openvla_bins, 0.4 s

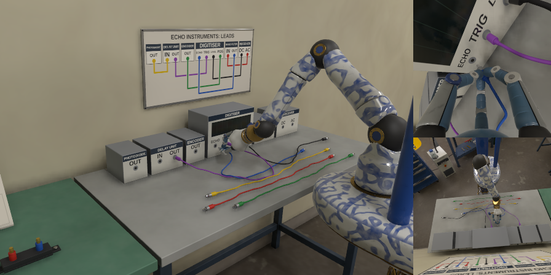R 76 44 1467, -54 31 78, 35 93 -13, 5, tips 0 -6 144, 11 5 146, -12 4 145. Base. Camera 1435, 2 -95 -33

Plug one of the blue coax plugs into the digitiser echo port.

125 127 130 130 126 129 0 128 128 128 128 128 127 129 128 127 128 128 128
